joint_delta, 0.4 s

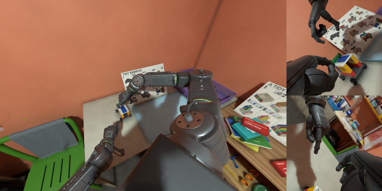R joints 52 79 -64 110 103 -49 -54, 456 -298 949, 16 -4 -99, 32 95 2, 41, tips 13 3 97, 13 76 98, 5 37 63, -8 33 55, -18 33 50. L joints 41 14 -86 106 -11 -50 61, 407 -166 869, 32 -34 -88, -61 64 -47, 0, tips 28 -66 79, 24 -92 102, 4 -34 54, -8 -32 49, -18 -31 46. Torso joints 753. Base. Head -50 44. Camera 106 -65 1427, 47 -55 -69, -76 -65 0

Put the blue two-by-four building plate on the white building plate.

R460605489647443614538500t500501500i500500500m500500500r500500500l500499499 L500500500498501501500500t500500500i500501500m500500500r500500500l500500500 B500500500
